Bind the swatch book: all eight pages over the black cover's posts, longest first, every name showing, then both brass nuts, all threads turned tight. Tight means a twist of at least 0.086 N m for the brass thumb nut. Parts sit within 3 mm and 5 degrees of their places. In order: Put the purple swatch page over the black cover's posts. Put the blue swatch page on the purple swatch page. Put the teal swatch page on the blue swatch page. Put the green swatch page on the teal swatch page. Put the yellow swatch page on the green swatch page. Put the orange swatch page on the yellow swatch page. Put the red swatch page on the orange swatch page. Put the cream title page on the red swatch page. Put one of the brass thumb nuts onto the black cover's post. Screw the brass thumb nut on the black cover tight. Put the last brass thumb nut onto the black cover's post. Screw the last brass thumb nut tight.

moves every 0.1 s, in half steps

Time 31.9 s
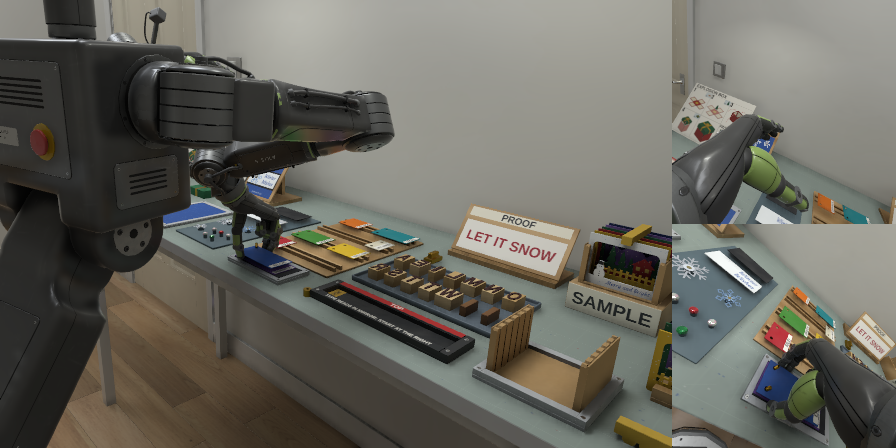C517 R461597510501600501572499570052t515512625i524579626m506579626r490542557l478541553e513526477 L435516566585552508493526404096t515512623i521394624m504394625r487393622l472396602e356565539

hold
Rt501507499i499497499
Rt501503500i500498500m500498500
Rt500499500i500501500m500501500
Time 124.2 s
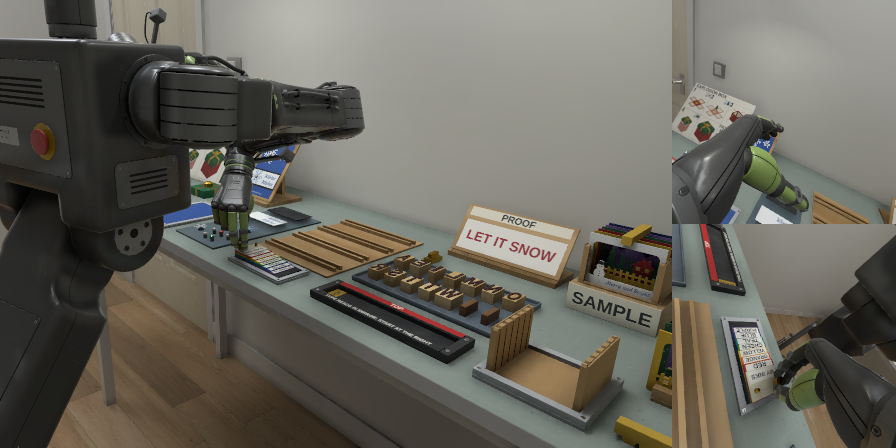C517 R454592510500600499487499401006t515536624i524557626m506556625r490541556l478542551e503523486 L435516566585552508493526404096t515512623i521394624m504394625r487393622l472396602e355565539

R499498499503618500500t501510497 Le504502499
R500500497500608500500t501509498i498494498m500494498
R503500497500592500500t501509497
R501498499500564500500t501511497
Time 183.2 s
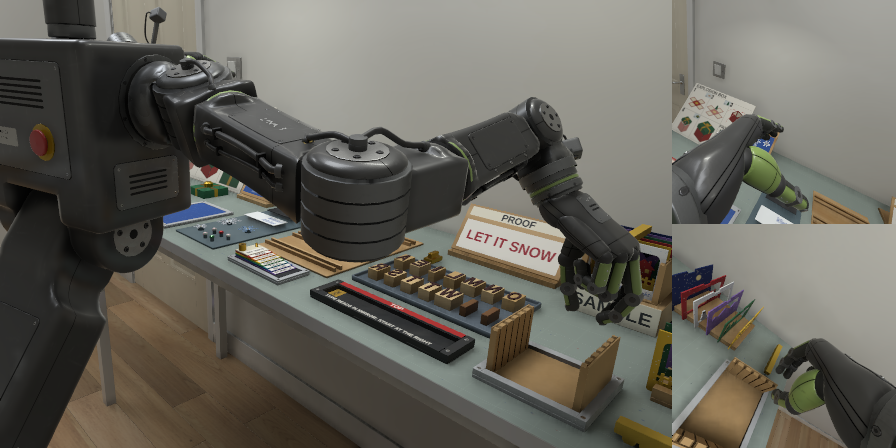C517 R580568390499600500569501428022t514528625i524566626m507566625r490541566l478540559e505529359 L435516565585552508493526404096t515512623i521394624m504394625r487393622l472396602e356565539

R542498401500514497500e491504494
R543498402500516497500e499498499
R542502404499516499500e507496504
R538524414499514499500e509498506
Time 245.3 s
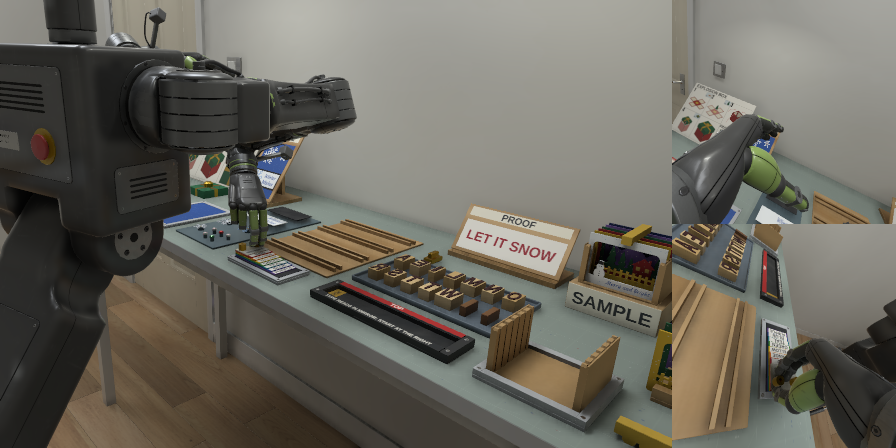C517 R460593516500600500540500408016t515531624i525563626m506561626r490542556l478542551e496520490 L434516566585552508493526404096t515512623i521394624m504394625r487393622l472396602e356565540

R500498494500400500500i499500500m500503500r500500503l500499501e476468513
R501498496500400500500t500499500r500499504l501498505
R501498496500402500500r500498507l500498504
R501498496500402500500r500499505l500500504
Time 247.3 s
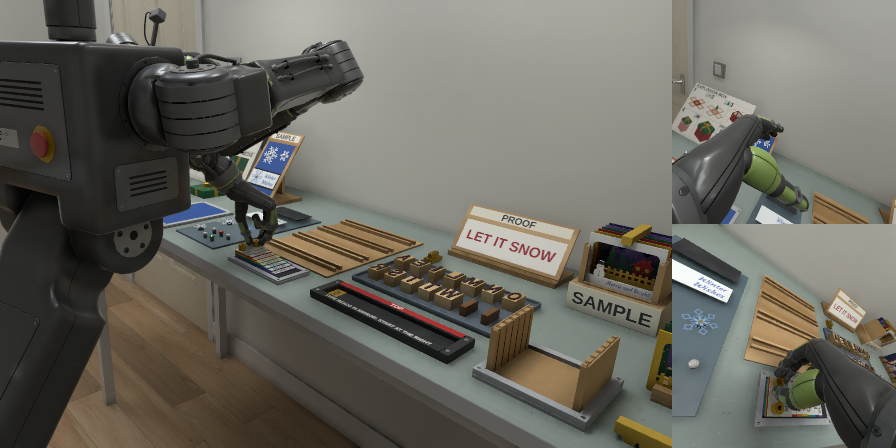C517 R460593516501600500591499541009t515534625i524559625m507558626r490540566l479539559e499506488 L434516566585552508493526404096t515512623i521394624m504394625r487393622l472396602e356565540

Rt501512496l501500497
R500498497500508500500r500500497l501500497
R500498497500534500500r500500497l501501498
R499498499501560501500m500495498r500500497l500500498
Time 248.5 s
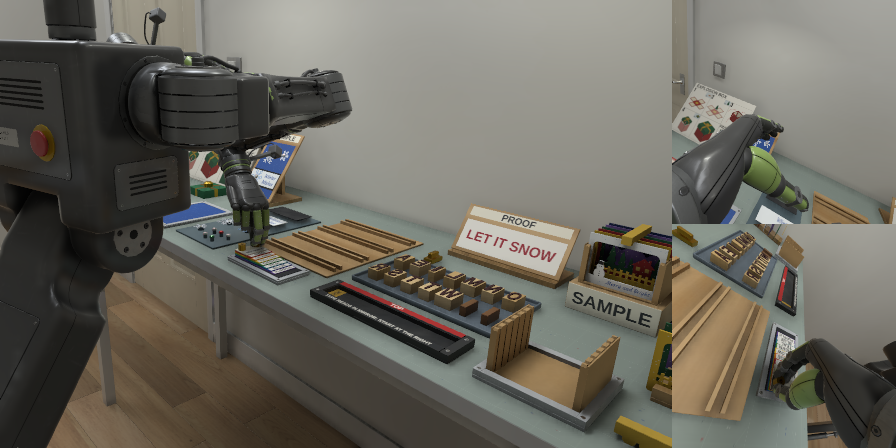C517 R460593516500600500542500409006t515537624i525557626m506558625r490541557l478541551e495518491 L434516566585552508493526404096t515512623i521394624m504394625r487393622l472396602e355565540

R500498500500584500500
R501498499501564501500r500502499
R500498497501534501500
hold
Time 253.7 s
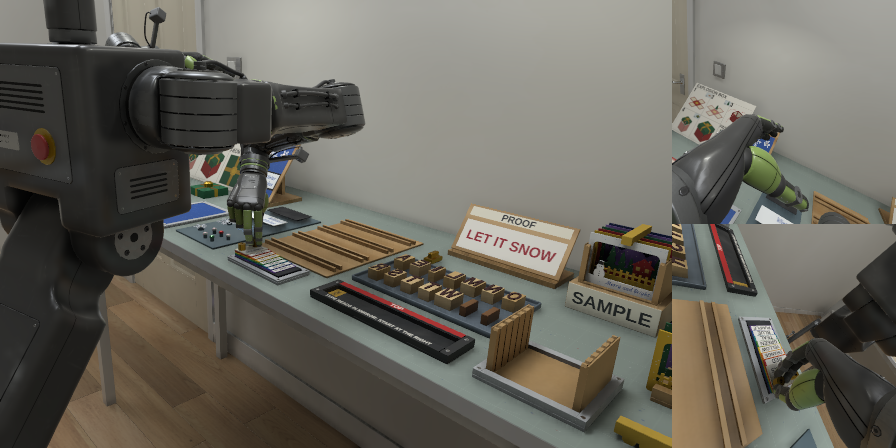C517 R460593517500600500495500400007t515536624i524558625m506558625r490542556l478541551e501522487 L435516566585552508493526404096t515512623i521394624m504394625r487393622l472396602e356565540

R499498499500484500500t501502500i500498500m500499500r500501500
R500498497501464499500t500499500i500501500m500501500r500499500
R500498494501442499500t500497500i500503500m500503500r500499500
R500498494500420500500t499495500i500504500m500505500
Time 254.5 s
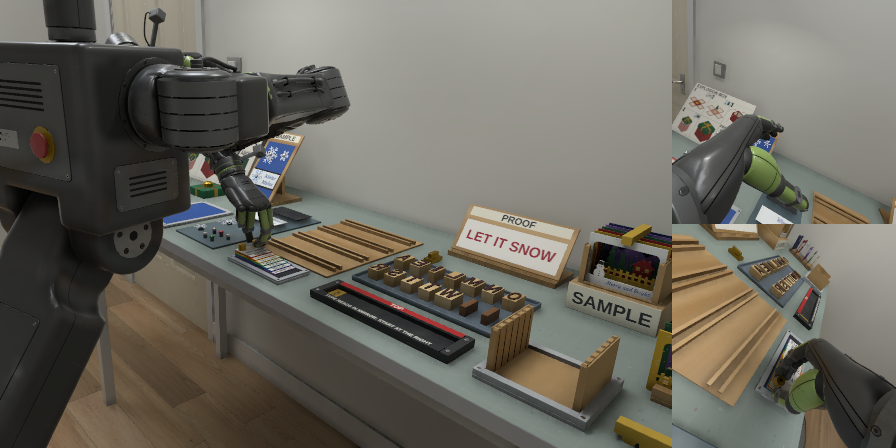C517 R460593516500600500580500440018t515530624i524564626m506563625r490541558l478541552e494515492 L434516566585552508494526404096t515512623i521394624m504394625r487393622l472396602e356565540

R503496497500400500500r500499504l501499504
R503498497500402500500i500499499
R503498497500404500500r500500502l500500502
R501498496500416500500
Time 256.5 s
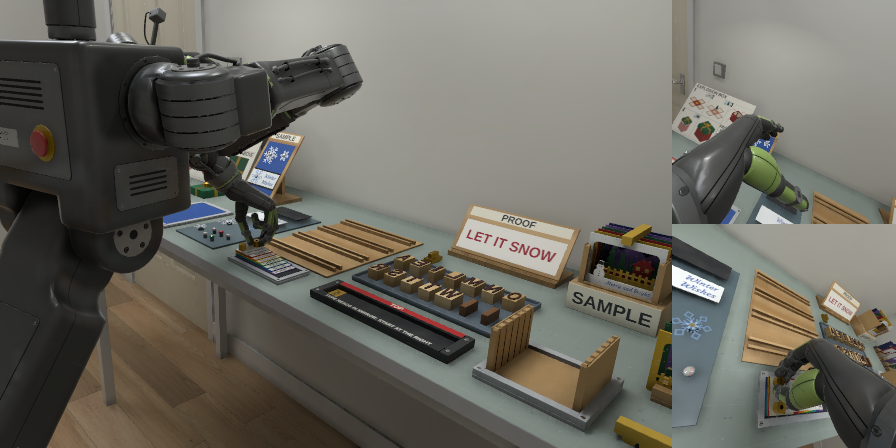C517 R460593516500600500596500528008t515536624i523560625m506558626r490540562l479539556e498507489 L434516566585552508493526404096t515512623i521394624m504394625r487393622l472396602e355565540

R499498499501580499500l501501498
R499500499501594499500r500500497l500500498
R499500499501600501500
R499498499501602501500t503510497m500494497r500500497l500500498
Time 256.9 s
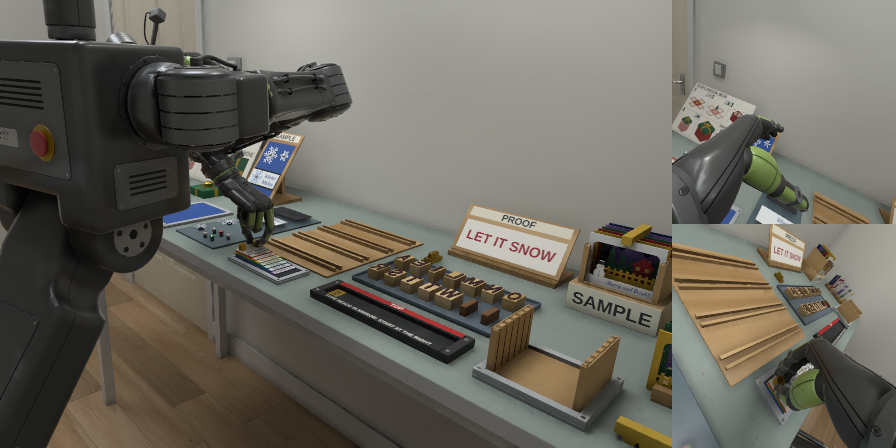C517 R460593516500600500591500459007t514536624i524560625m506557625r491540559l479540554e495515491 L434516566585552508494526404096t515512623i521394624m504394625r487393622l472396602e355565540

R500498500500602500500i499495498l500501498e496518504
R500498500500602500500e497504503
R500498500501602499500m500496498r499501498l500501499
R501498499500600500500
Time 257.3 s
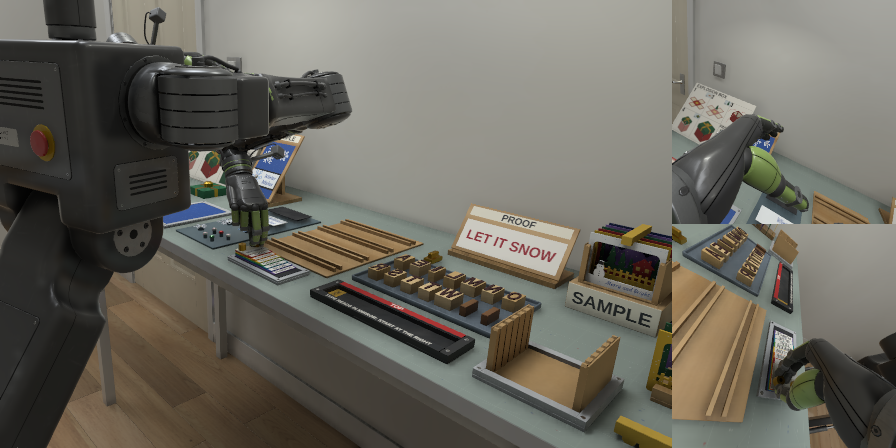C517 R460593517501600500537500407007t513537624i524560625m506557625r490541557l479541552e495518491 L434516566585552508493526404096t515512623i521394624m504394625r487393622l472396602e355565540

R501498499501588501500t504507498l500501499
R501498499501568501500t505505499i499496499m500496498r500502500
R500498497500540500500i499497499
Rt505507498m500494497
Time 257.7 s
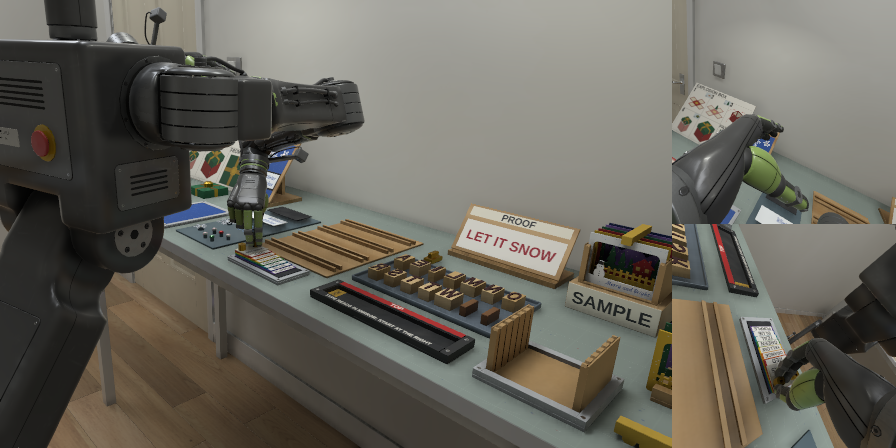C517 R460593516500600500495500400008t514536624i524559625m506558625r490543557l478542551e500521488 L435516566585552508493526404096t515512623i521394624m504394625r487393622l472396602e355565540

Rt504508498i499497499
Rt504509498i499496499r500500499
Rt503507498i499496499m499496499
R501498499501494501500t501502500i500498500m500499500r500500499
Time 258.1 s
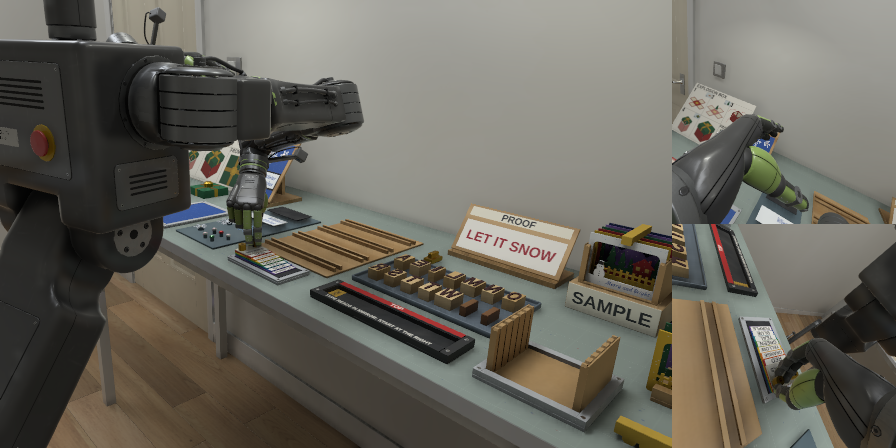C517 R460593517500600500496500400008t515537624i524560625m506558625r490543556l478542551e500521488 L434516566585552508493526404096t515512623i521394624m504394625r487393622l472396602e355565540

R501498499501484501500t500499500i500501500m500502500r500500501
R500498497500460500500t500496500i500503500m500504500
R500498494501434499500t500496500i500504500m500504500
R500498494501410499500i500503500
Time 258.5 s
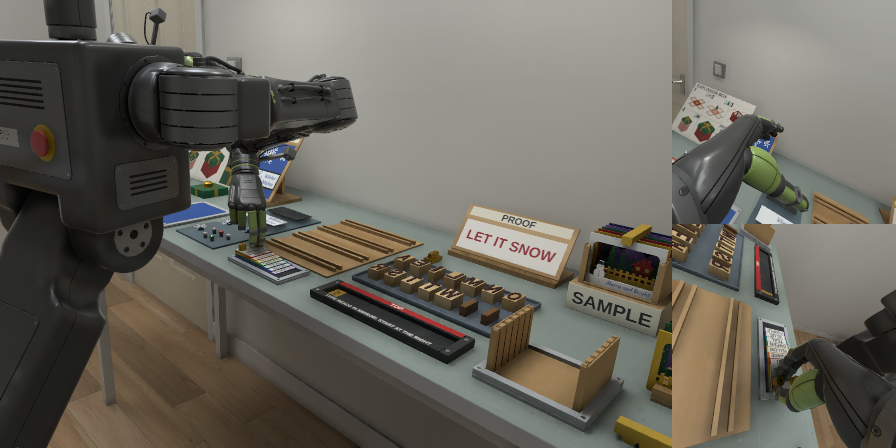C517 R460593516500600501533501406015t514533624i524564626m506562625r490543557l478542551e497520490 L434516566585552508493526404096t515512623i521394624m504394625r487393622l472396602e355565540

R500498497500392500500t500497500i500500499m500502500r500499502l500499501e469468517
R501498496499386499500i500499500r500500504l501498505
R501496496500384500500m500501500r500500504l500499504
R503496497500384500500t501499500r500499503l500499503
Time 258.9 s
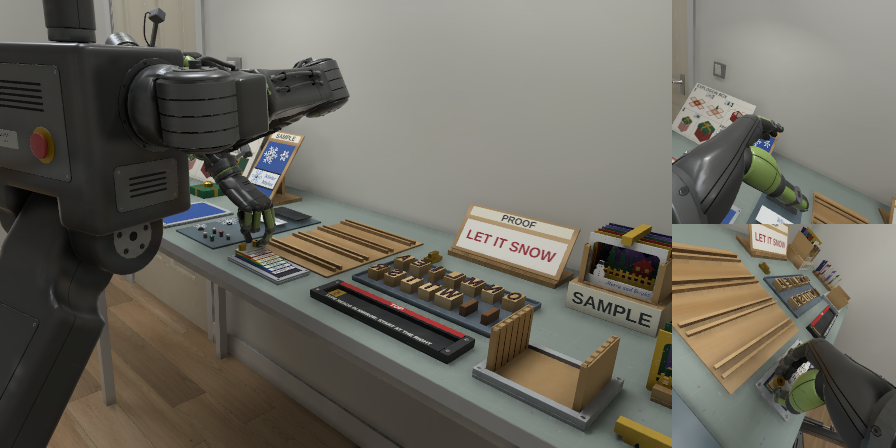C517 R460593516500600501593500463018t514531624i524564625m506564625r490542561l478540555e493513492 L434516566585552508493526404096t515512623i521394624m504394625r487393622l472396602e356565540

R503498497500388500500r500500502l500500502
R501498496500402500500r500500502
R500498497500422500500r500500502l500500502
R500498497499456499500r500500502
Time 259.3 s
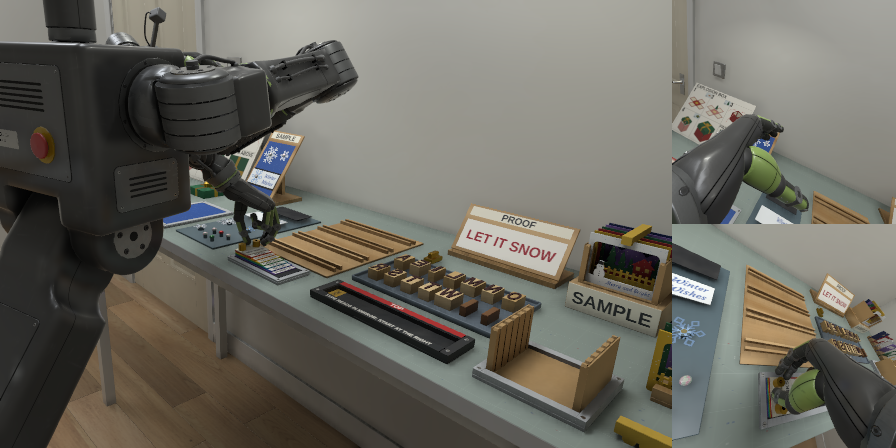C517 R460593516500600500596500529019t515530624i524563626m506564625r490542563l478540557e496506489 L435516566585552508493526404096t515512623i521394624m504394625r487393622l472396602e356565540

R500498497500486500500l500500502
Rr500499501
hold
Rt500505500i500494500m500495500r500499502l501499501
R500498497500500500500
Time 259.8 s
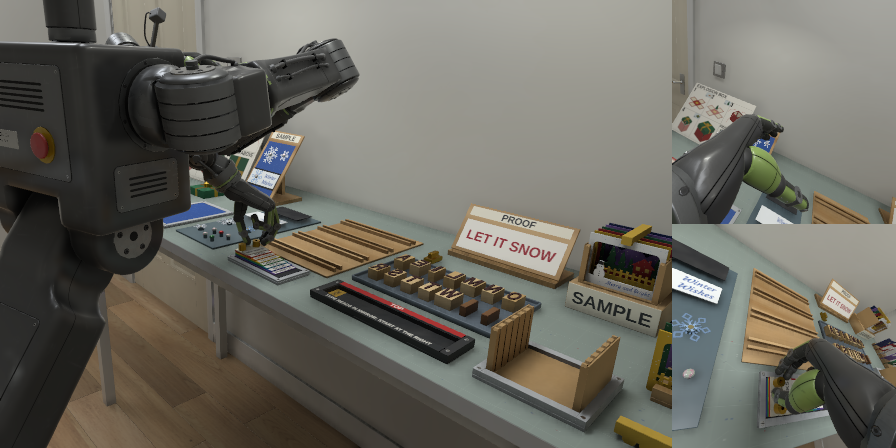C517 R460593516500600500595500531017t515531624i524562626m506563625r490541565l478540559e497505489 L434516566585552508493526404096t515512623i521394624m504394625r487393622l472396602e356565540

Rt500505500i499494500m500495500
Rt500505500i499494500m500495500
Rt500502499i499497499m500498499
Rt500507498i499496498m500497498r500500498l500500498
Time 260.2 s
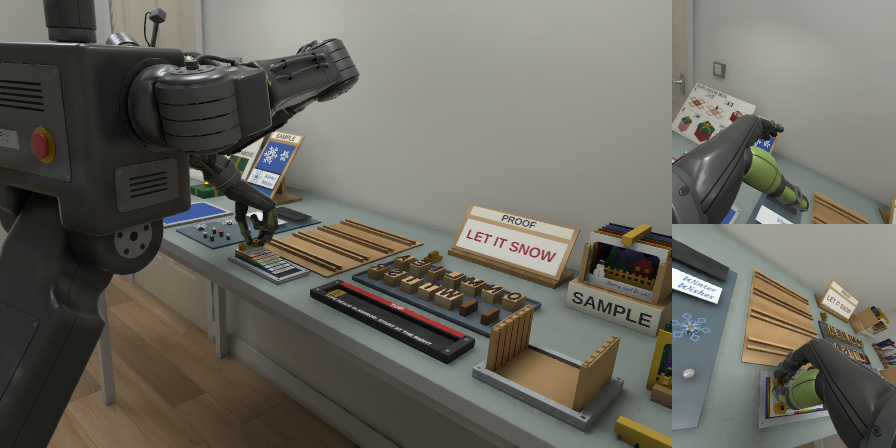C517 R460593516500600500595500531009t515534625i524557626m506559626r490541566l479539560e497505489 L434516566585552508493526404096t515512623i521394624m504394625r487393622l472396602e356565540

R500500497500504500500t501510496i499495497m500496497r500500497
R500500497500526500500l501500497
R500498497500552500500t501510497i499494498m499495498r500500497
R500498500500576500500r500500497l501501497
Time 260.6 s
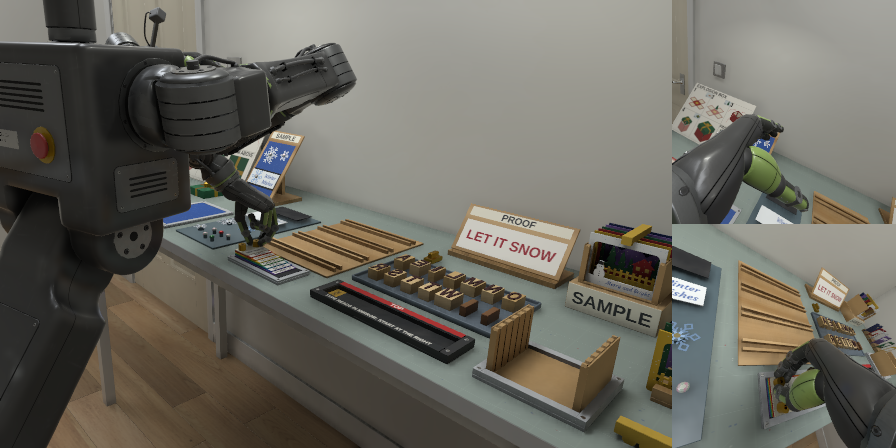C517 R460593516500600500599500512007t514536624i524557625m506558625r490540563l479539557e495507490 L434516566585552508493526404096t515512623i521394624m504394625r487393622l472396602e356565540

R500498500501590499500
R499498499501596499500r500500497l500500498
R499498499500596500500t506509498i499496499m500494498l500500498
R499500499501596501500t507509498m500493497r500500497l500500498
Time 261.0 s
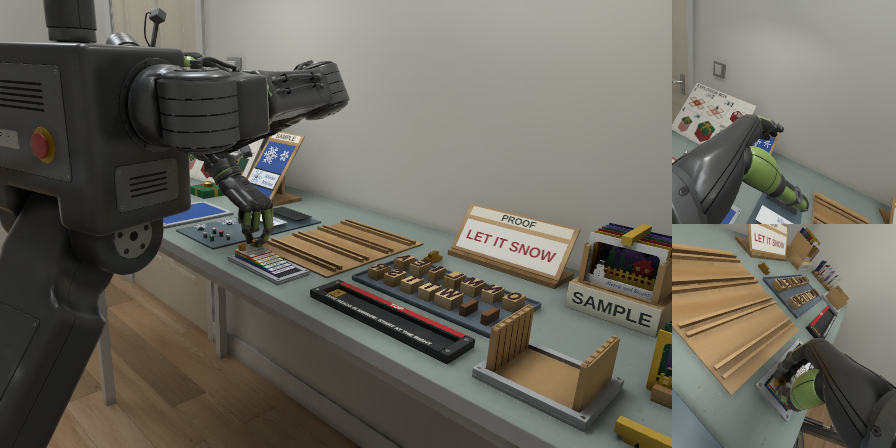C517 R460593516501600500584500445006t511537624i524556625m506560626r491540560l479539554e493515492 L434516566585552508494526404096t515512623i521394624m504394625r487393622l472396602e356565540

R500500497501596501500
R499500496501598501500r499501498l500501498e517520491
R499500496500594500500
R499498499500582500500
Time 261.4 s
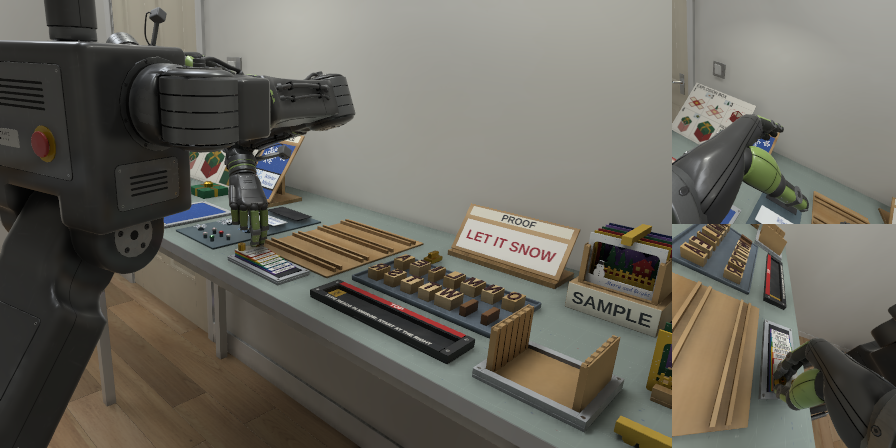C517 R461593517501600500527500404006t515537624i524554625m506561626r490541557l479540552e497519490 L435516566585552508493526404096t515512623i521394624m504394625r487393622l472396602e356565540

R497500497501566501500i499499499m500491496r500501499l500501499
R496500499501538501500
Ri500502501m500491497r500501499
R494500497501502501500
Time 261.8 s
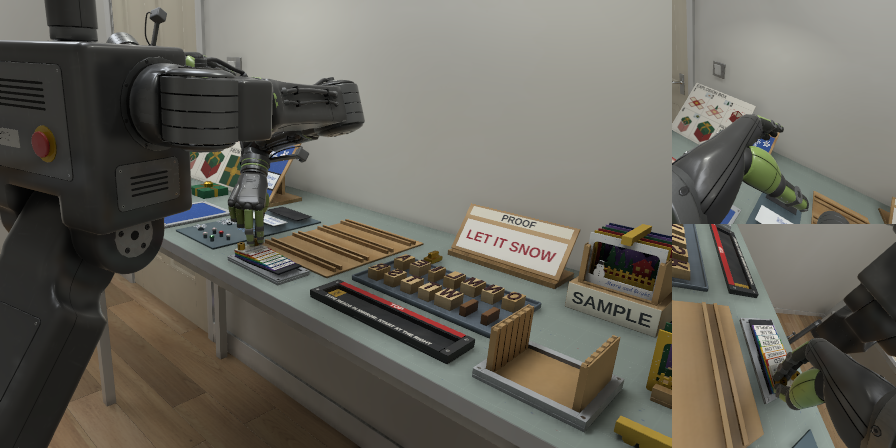C517 R461593517501600499495499400005t515537624i523552624m507561626r490542556l478541551e500521488 L435516566585552508493526404096t515512623i521394624m504394625r487393622l472396602e356565540

hold
hold
hold
hold
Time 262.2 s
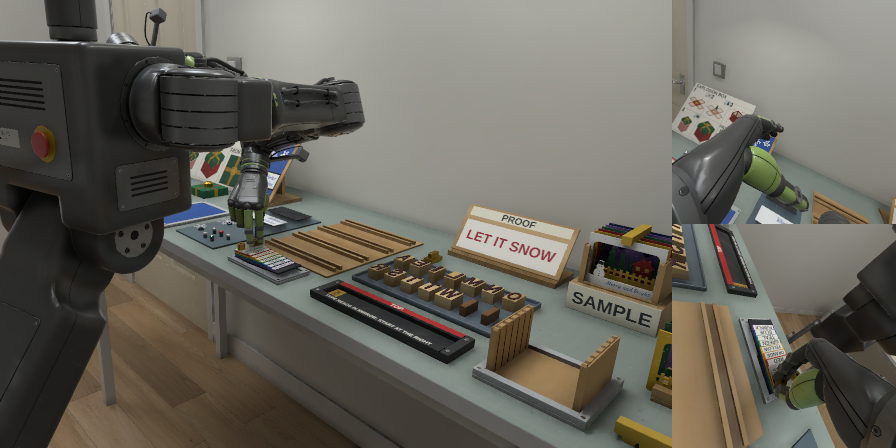C517 R461593517501600499494500400005t516537624i524553624m507561626r490542556l478541551e501521488 L435516566585552508493526404096t515512623i521394624m504394625r487393622l472396602e356565540

R499498499500500500500m499490495r500501500
hold
hold
hold
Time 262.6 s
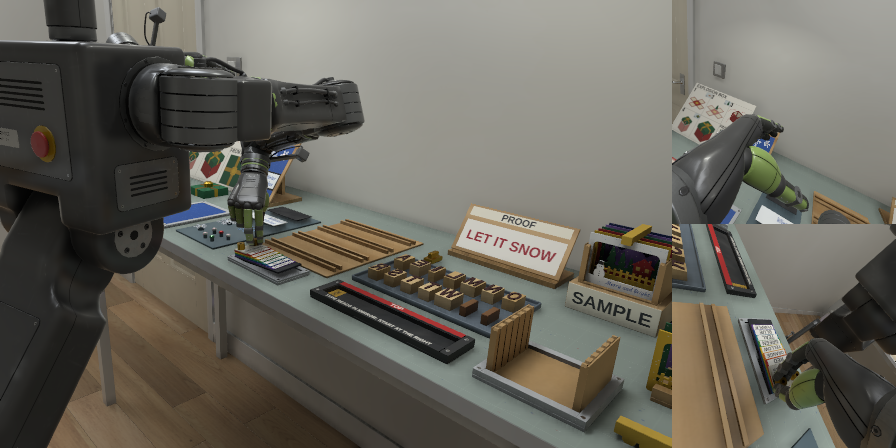C517 R461593517501600499494499400005t516537624i524553624m507561626r490543556l478541551e500521488 L434516566585552508493526404096t515512623i521394624m504394625r487393622l472396602e355565540

R500498497500500500500
hold
hold
Rt501508497i500503500m499490496
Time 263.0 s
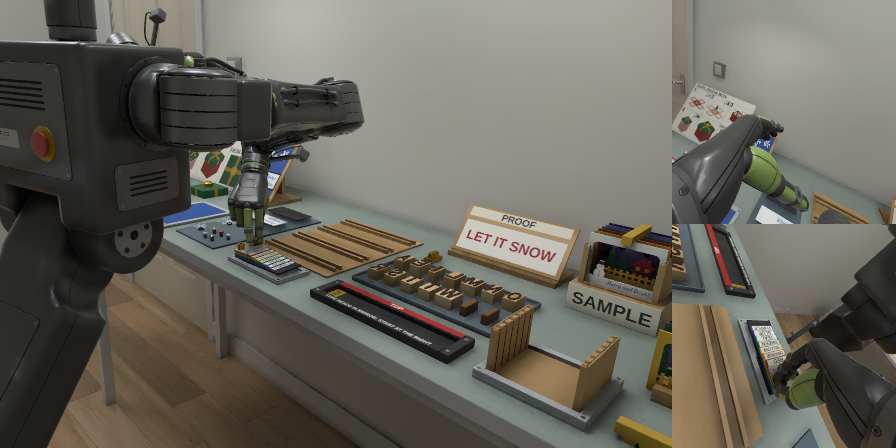C517 R461593517501600498493498400005t516537624i524553624m507561626r490543556l478541551e500521488 L434516566585552508493526404096t515512623i521394624m504394625r487393622l472396602e356565540

Rm499491496
R499500499503494500500t501504499i500501501m500496499
R496502499504486501500t500499500i500500501m501500500
R496502496503468503500t500497500i500502500m500502500
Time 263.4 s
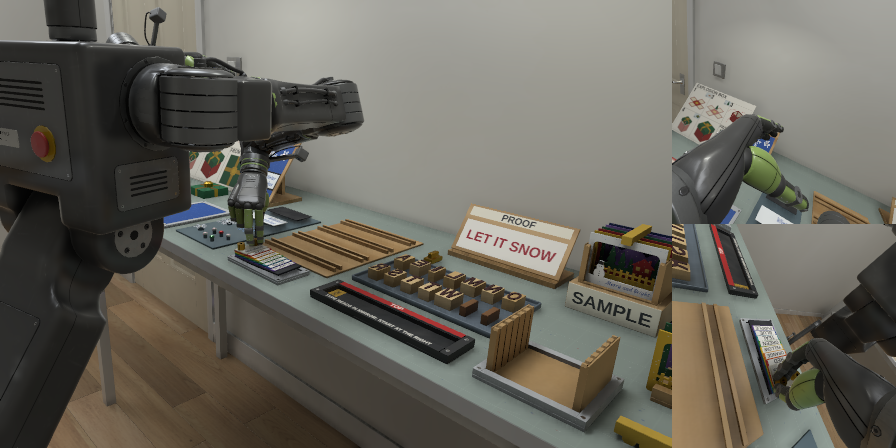C517 R461593517501600499497499400006t515537624i524554625m507562626r490543556l478541551e500521488 L435516566585552508493526404096t515512623i521394624m504394625r487393622l472396602e356565540

R496502496501450501500t500495500i500504499m500504499
R496500496501428501500t500494500i501509500m500505499r500499502l500499501
R496498496501410501500i500510501m500502500r500497504l500499503
R499498496500400500500i500509501m500499500r500498506l501498506
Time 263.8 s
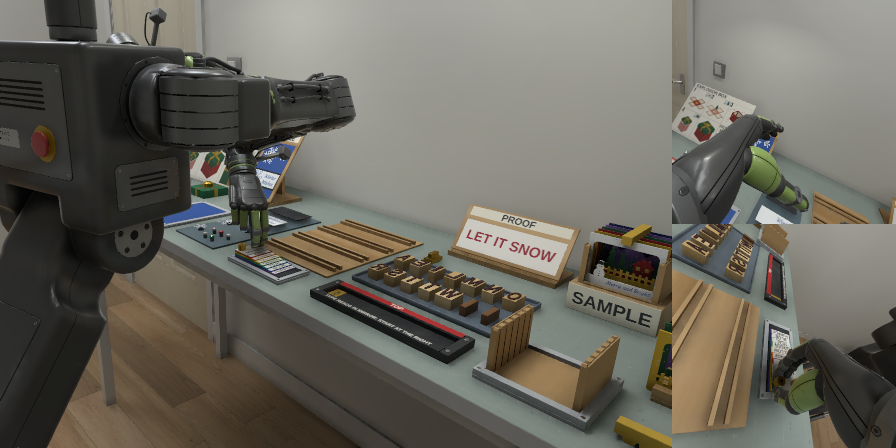C517 R460593516499600500545500410019t515531624i524562625m507567625r490541558l478541552e496519491 L434516566585552508493526404096t515512623i521394624m504394625r487393622l472396602e356565540

R501498496501400499500i499504501r500499504l500500504
R501498496501408499500i500500501m500498500l500500502
R503498497500424500500i500498500r500500502l500500502
R501498499500450500500
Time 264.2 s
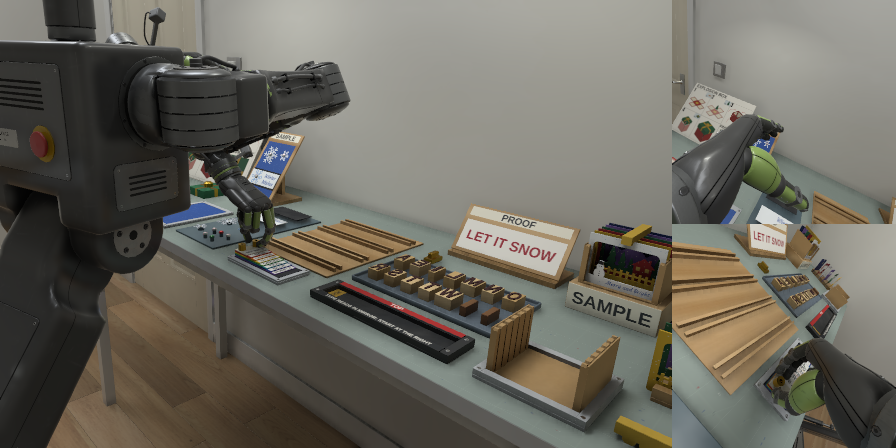C517 R460593516500600500588500453020t515530624i524565626m507564625r490540562l478540556e494514492 L434516566585552508493526404096t515512623i521394624m504394625r487393622l472396602e356565540

R500498497500480500500r500500502
Rr500500502l500500502
Rr500500502
hold
hold
Rl501499501
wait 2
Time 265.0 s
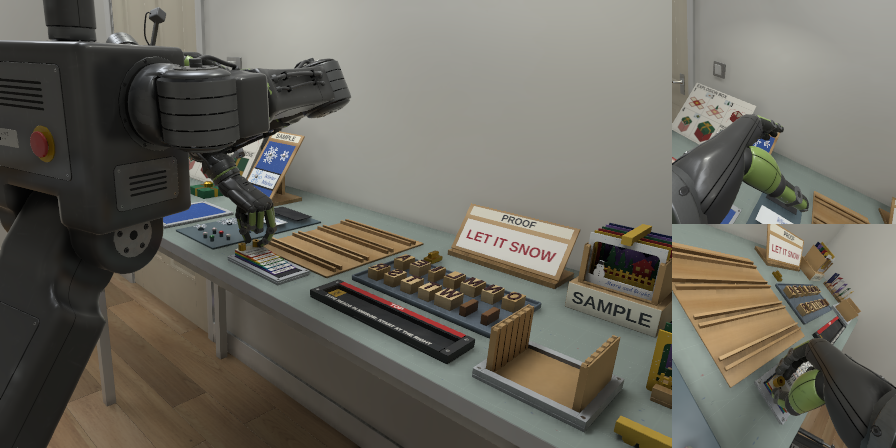C517 R460593516500600500594500466019t515530624i524564625m507564626r490540566l479539560e494513492 L434516566585552508493526404096t515512623i521394624m504394625r487393622l472396602e356565540

Rt500504500i500495500m500494499
hold
Ri500495500m500495500
Rt500503500i500495500m499500500
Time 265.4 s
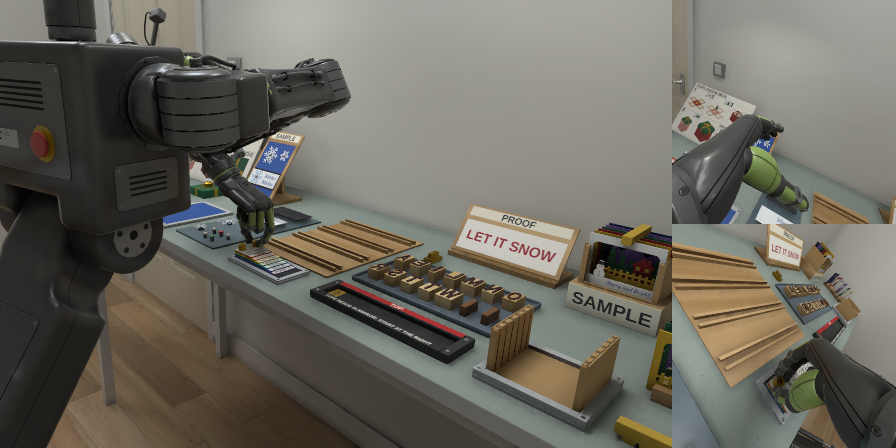C517 R460593516500600500594500466011t516533624i524560626m507559625r490540566l479539560e494513492 L434516566585552508493526404096t515512623i521394624m504394625r487393622l472396602e356565540

Rt499503500i499500500
Rt499503500m500501500
Rt500505499i499496499m500496499l500500499
Rt501508497i499492498m500494498r500500497l500500497
R501500496t502511496i499490497m500493497l501500497
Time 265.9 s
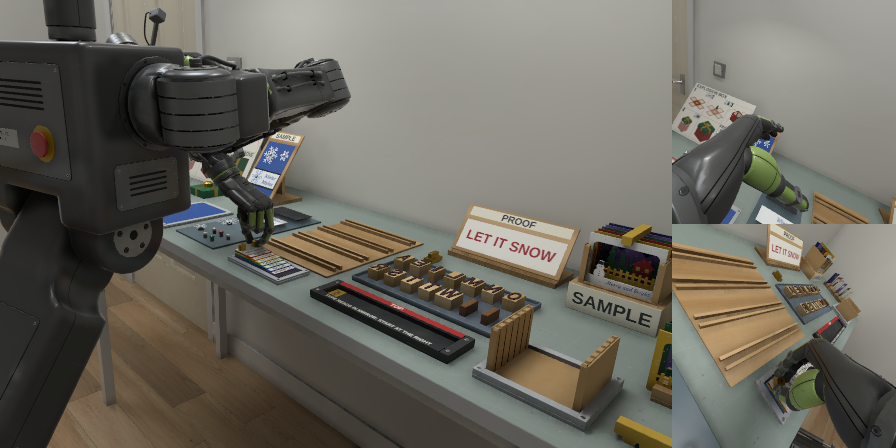C517 R460593516500600500594500466008t515535624i524558626m506559625r490540565l479539559e494513492 L434516566585552508493526404096t515512623i521394624m504394625r487393622l472396602e356565540

R501500496500510500500t502513495i498491497m500493497r500500497
R500500497500520500500t502514495r500500497l501501497
R500500497500528500500
R499500496500534500500m499493497r500500497l500500498
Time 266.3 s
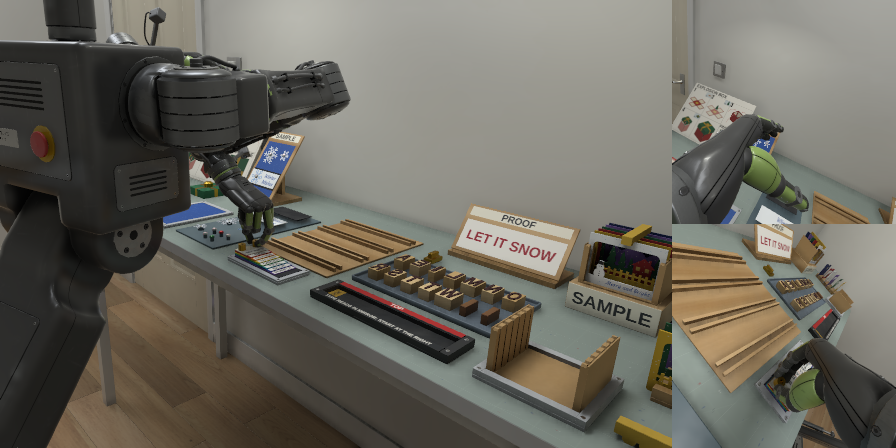C517 R460593516500600500590500457007t514536624i524557625m507558625r490540562l479539556e494514492 L434516566585552508493526404096t515512623i521394624m504394625r487393622l472396602e356565540

R499500496500538500500t504516494i498491496m499491496r500500497l500500498
R499500496500538500500t505519493i498489496m499490496l500500498
R499500496500536500500t506521492i498488495m499489495r500501497l500501498
R500498497500536500500
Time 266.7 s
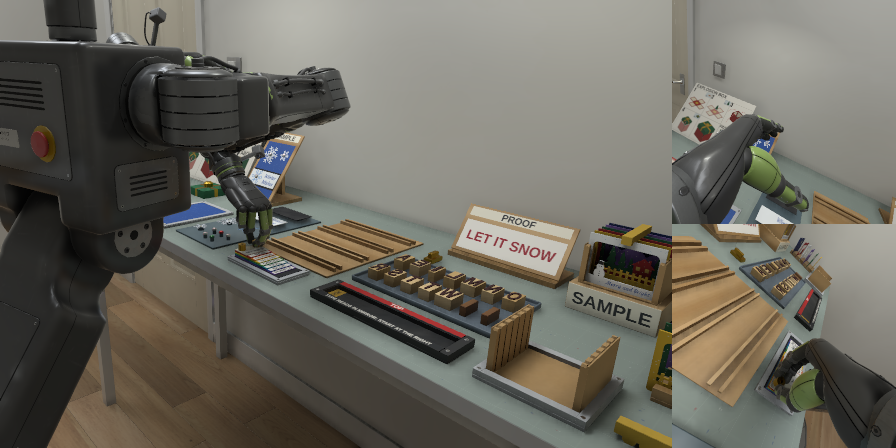C517 R460593516500600500573500432006t513536623i524557625m506557624r491540558l479540553e494517492 L434516566585552508493526404096t515512623i521394624m504394625r487393622l472396602e356565540

R500498497500538500500m500491496l500501499
R500500497500536500500t507520492m500492496r499501499l500501499
R500500497501530501500t507518493i497490496m500493496
R500498497501524501500t508520492i497489496m500491496r499501499l500501499
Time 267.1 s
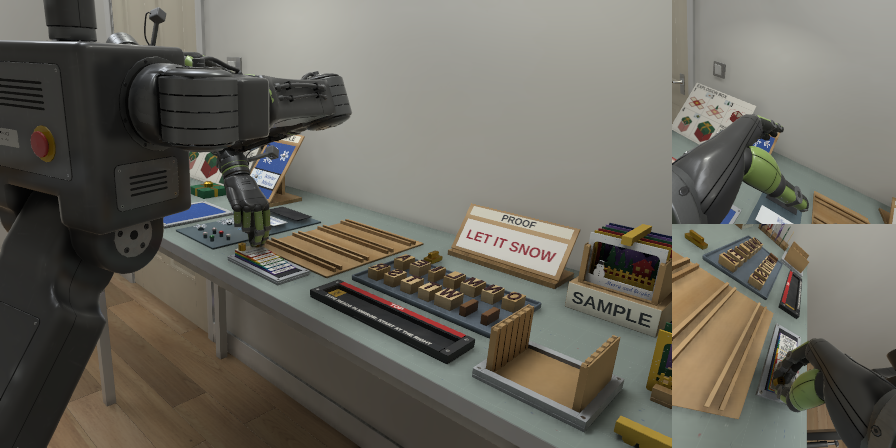C517 R460593516501600500555499417005t513537623i525556625m506557625r490541557l478541552e495519491 L434516566585552508493526404096t515512623i521394624m504394625r487393622l472396602e356565540

R500498497500514500500r500502499
R500500497500506500500m500490495
hold
hold
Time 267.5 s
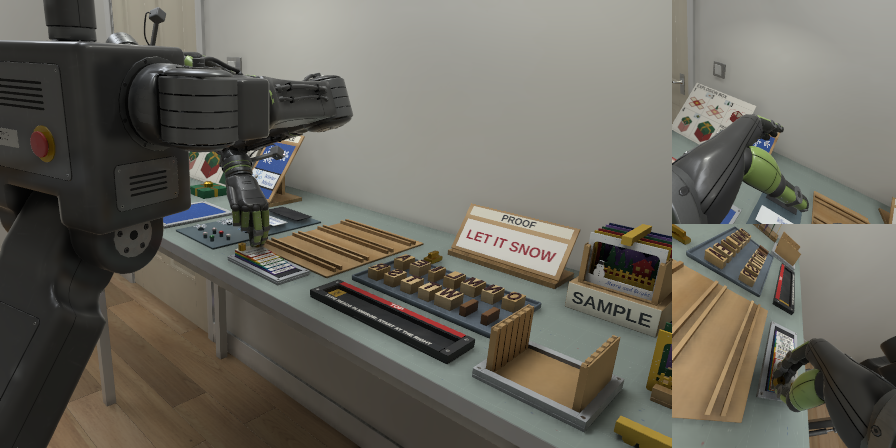C517 R460593516500600500548500412005t513537623i525556625m506557625r490543556l478542551e495519491 L434516566585552508493526404096t515512623i521394624m504394625r487393622l472396602e356565540

Rt506515494i497492496m499492496
Rt502505499i499497499m500497499
Rt500499500i500501500m500501500
Rt500497500i500503500m500503500
Rt501495500i500505500m500505500
Rt502494500i500507500m500506500r500498504l500498504
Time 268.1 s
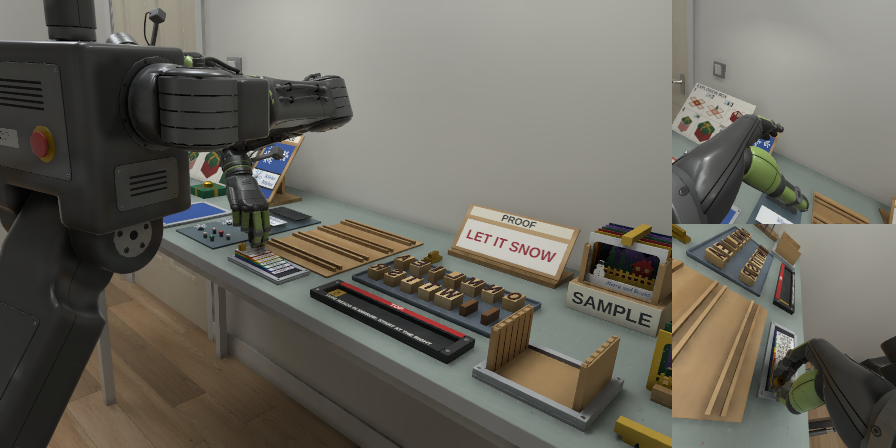C517 R460594516500600500547500412014t513533623i525561625m507562625r490543556l478542551e495520491 L434516566585552508493526404096t515512623i521394624m504394625r487393622l472396602e356565540

Rt502496501i499507500m500504500l500499503
Ri499503500r500498507l501498506
Rr500500504
Rr500500504l500500503
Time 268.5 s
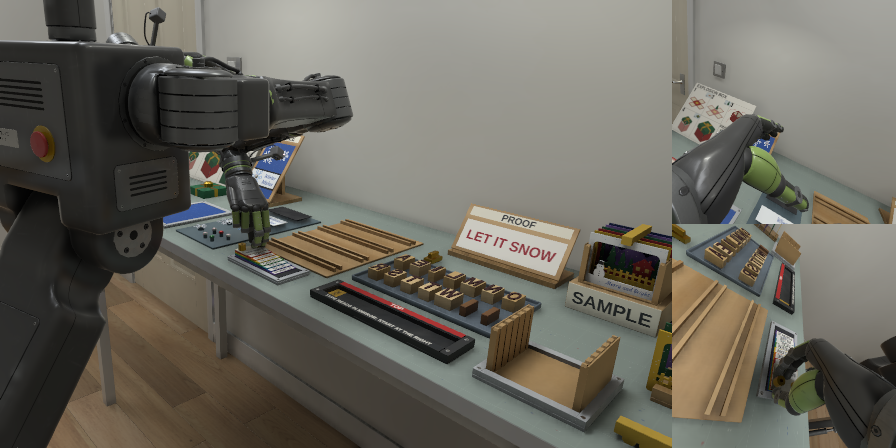C517 R460594516500600500547500412020t515529624i524565625m506564625r490541563l479539557e495520491 L434516566585552508493526404096t515512623i521394624m504394625r487393622l472396602e356565540

Rr500500502l500500502
Rr500500502l500500502
Rr500500502
R501498496500498500500i499501500r500499502
R501498496500494500500t501505499i499499500m500499500r500499500
R500498497500486500500t501500500i500501500m500501500r500499500
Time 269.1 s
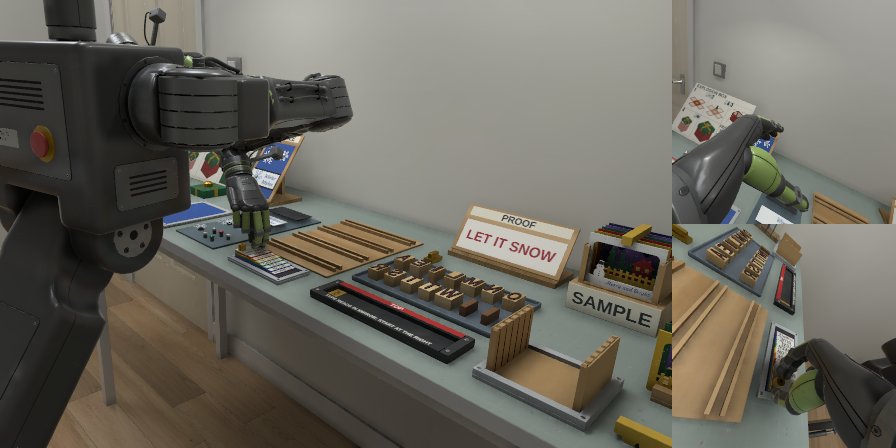C517 R460594516500600500549500413019t515530624i523565625m506564625r490540566l478539559e495519491 L434516566585552508493526404096t515512623i521394624m504394625r487393622l472396602e356565540

R500496497500472500500t501505499i500498500m500498500r500500499
R503496497500454500500t500498500i500499500m500500501r500500501e489480506
R501496496501438501500
R501498496501430501500
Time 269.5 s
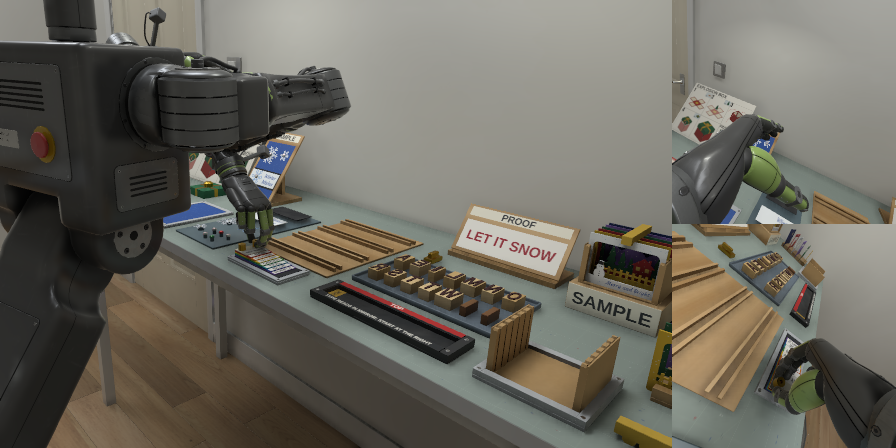C517 R460593516500600500574500433018t515531624i523564625m507564626r490540566l478539559e494516492 L434516566585552508493526404096t515512623i521394624m504394625r487393622l472396602e356565540

R500498497500434500500
R501498499499448499500
R500498497500470500500
hold
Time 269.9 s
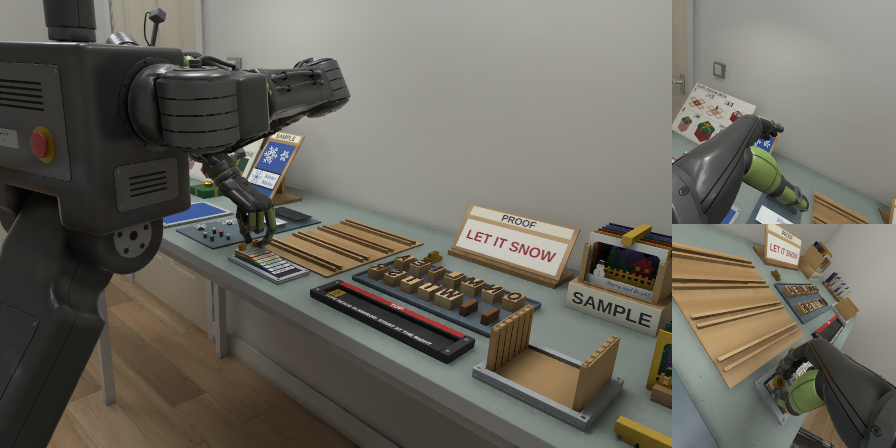C517 R460593516500600500594500466019t515530624i523564625m506564626r490540566l478539559e494513492 L434516566585552508493526404096t515512623i521394624m504394625r487393622l472396602e356565540

hold
R501498499
hold
R500498497500500500500
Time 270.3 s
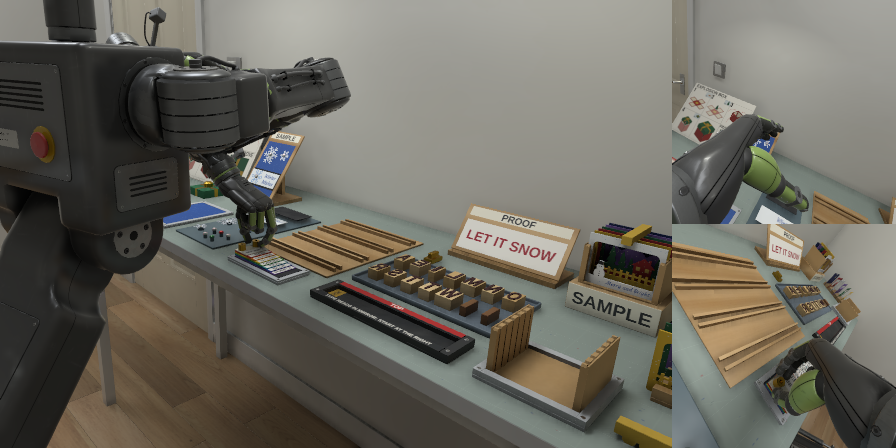C517 R460593516500600500594500466019t515530624i523564625m506564626r490540566l478539559e494513492 L434516566585552508493526404096t515512623i521394624m504394625r487393622l472396602e356565540

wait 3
Rt500504500i500496500m500494499
hold
Ri500496501m500494500
Rt500503500i500496500m500495500
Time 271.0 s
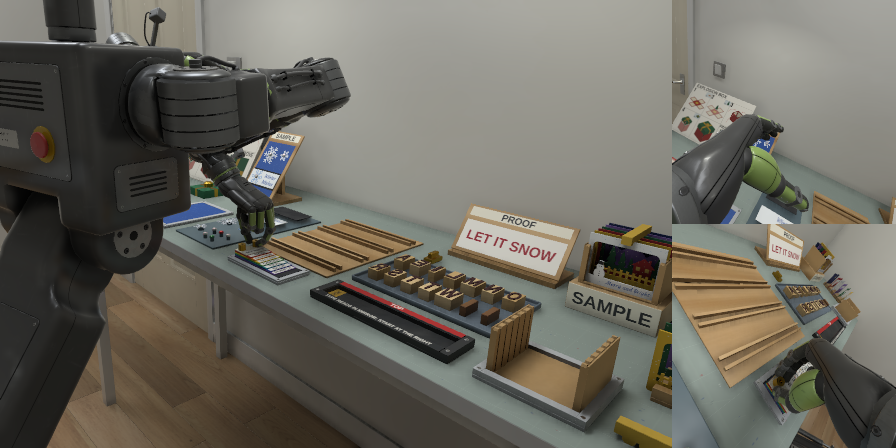C517 R460593516500600500594500466011t515533624i524561626m507559625r490540566l478539559e494513492 L434516566585552508493526404096t515512623i521394624m504394625r487393622l472396602e356565540

Ri500495500m500495500
Rt500499500i500498499m500499499
Rt501508497i499495498m499496497r500500498l501500499
Rt502518493i498491496m499492495r500500497l501500497
Rt502523491i498488496m499489495r500500497
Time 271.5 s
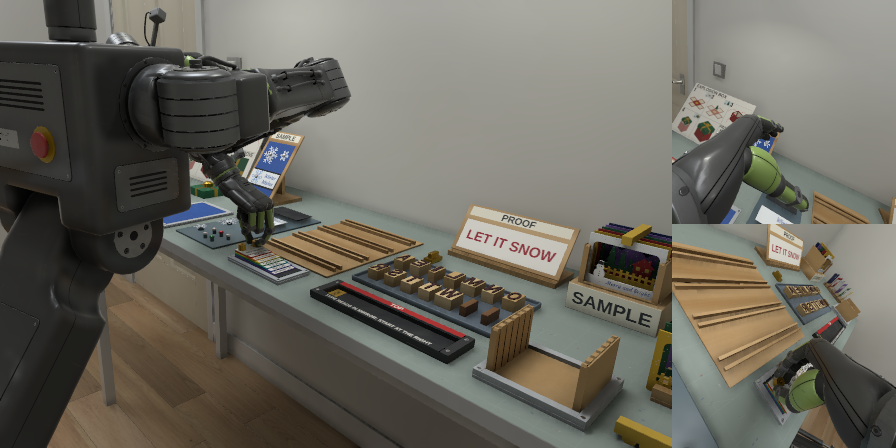C517 R460593516500600500594500466007t515535623i524558625m506557625r490540565l479539558e494513492 L434516566585552508493526404096t515512623i521394624m504394625r487393622l472396602e356565540

R500498497500510500500r500500497l501500497
R500498497500520500500t503520492r500500497
R500500497500526500500r500500497l500500498
R500500497500530500500r500500497l500500498
